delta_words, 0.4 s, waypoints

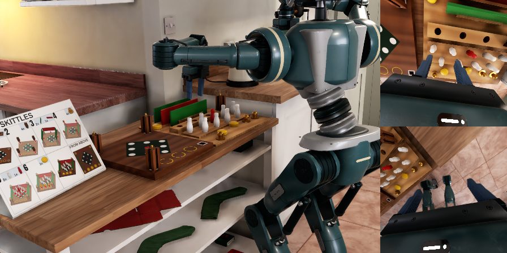R 403 247 1892, 0 100 0, 89 0 46, 110. L 2 398 1709, -8 99 7, 70 0 72, 53. Base. Camera 1295, -1 30 95, 100 4 0

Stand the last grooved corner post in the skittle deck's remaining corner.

R right 0 tipaway 0 L right 52 down 7 away 153 tipaway 2 cw 3 tipleft 1 B500500500
